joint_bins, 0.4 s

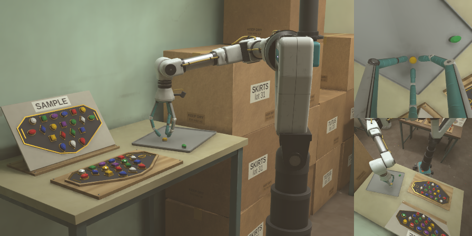R joints 71 79 -82 102 83 -79 -56, 489 -527 38, 0 0 -100, 17 98 0, 33, tips 0 -23 199, 20 12 199, -20 12 200. Torso joints 387. Base. Camera 156 1377 569, 14 -96 -23, -99 -15 0

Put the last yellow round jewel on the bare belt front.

125 127 127 127 127 131 132 49 128 128 128 128 128 128 128 128 128 128 128 128 128
